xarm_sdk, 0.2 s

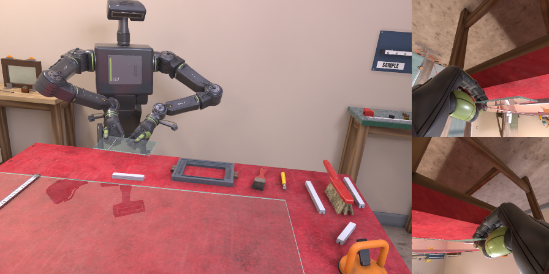R 438 -109 33, 96 -29 4, 15 38 -91, 0, tips 10 35 124, 20 44 122, 4 52 125, -12 58 122, -26 62 111. L 490 8 30, 87 -50 4, 17 37 91, 0, tips 11 -35 124, 20 -44 121, 6 -50 123, -12 -56 122, -27 -60 111. Base. Camera 1880 -149 593, -89 30 -35, 29 95 7
right.set_servo_cartesian([438.0, -109.4, 33.5, -87.8, 23.9, -105.8])
right.set_gripper_position(0)
right.move_thumb(10.5, 35.4, 124.2)
right.move_index(19.8, 43.9, 121.8)
right.move_middle(3.6, 52.5, 125.3)
right.move_ring(-12.4, 58.3, 122.0)
right.move_little(-26.1, 61.7, 110.7)
left.set_servo_cartesian([490.2, 8.2, 30.4, 87.7, 23.9, 59.1])
left.set_gripper_position(0)
left.move_thumb(10.7, -34.9, 123.9)
left.move_index(20.4, -43.5, 121.5)
left.move_middle(6.2, -49.9, 123.5)
left.move_ring(-12.5, -56.4, 122.5)
left.move_little(-27.0, -59.9, 111.5)
base.move(0.0, 0.0, 0.0)

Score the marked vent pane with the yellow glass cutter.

right.set_servo_cartesian([437.8, -108.8, 34.1, -87.2, 26.2, -105.8])
right.move_thumb(27.4, 92.5, 81.2)
right.move_index(19.6, 33.0, 115.8)
right.move_middle(5.2, 37.7, 117.2)
right.move_ring(-11.4, 47.6, 117.6)
right.move_little(-29.1, 48.7, 107.7)
left.set_servo_cartesian([490.7, 7.9, 30.8, 87.4, 26.6, 59.4])
left.move_thumb(26.1, -90.8, 82.9)
left.move_index(19.5, -33.6, 115.4)
left.move_middle(4.5, -42.4, 119.0)
left.move_ring(-10.9, -42.7, 116.8)
left.move_little(-30.1, -46.7, 107.6)
